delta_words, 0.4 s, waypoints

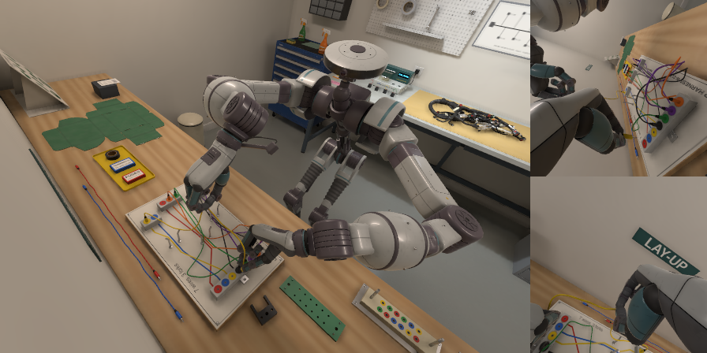R -100 481 397, -10 99 -10, -68 -14 -72, 0, tips 23 50 134, 28 64 136, 9 56 78. L 13 614 321, -53 78 -33, 71 20 -67, 0, tips 21 -48 154, 25 -68 156, 9 -55 79. Base. Camera 777, 7 67 74, 99 -11 0

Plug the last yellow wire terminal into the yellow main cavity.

R down 38 tipaway 0 open 1t505522486i504480486m500500500 L left 11 down 49 away 9 tipaway 0t502483494i503518493m500500500 B500500500
